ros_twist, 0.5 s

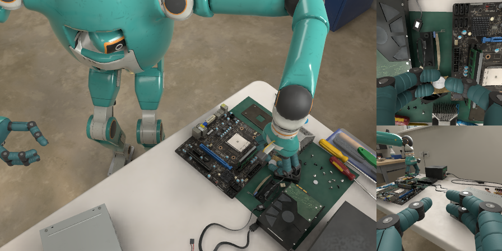R 528 -45 181, 23 97 -9, 97 -23 0, 20, tips 0 -19 146, 12 18 146, -12 18 147. L 457 507 79, 1 0 -100, -69 -73 -1, 9, tips 0 16 129, 12 -7 130, -12 -14 131. Camera 930 337 835, -61 -5 -79, -9 100 0

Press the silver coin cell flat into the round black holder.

right_twist: {linear: {x: 0.000, y: 0.000, z: 0.000}, angular: {x: 0.00, y: 0.00, z: 0.00}}
right_gripper: {position: 0.020}
right_thumb: {thumb_x: 0.000, thumb_y: 0.000, thumb_z: 0.000}
right_index: {index_x: 0.000, index_y: 0.000, index_z: 0.000}
right_middle: {middle_x: 0.000, middle_y: 0.000, middle_z: 0.000}
left_twist: {linear: {x: -0.063, y: -0.209, z: -0.022}, angular: {x: 0.01, y: 0.01, z: -0.06}}
left_gripper: {position: 0.006}
left_thumb: {thumb_x: 0.000, thumb_y: 0.000, thumb_z: 0.000}
left_index: {index_x: 0.000, index_y: 0.000, index_z: 0.000}
left_middle: {middle_x: 0.000, middle_y: 0.000, middle_z: 0.000}
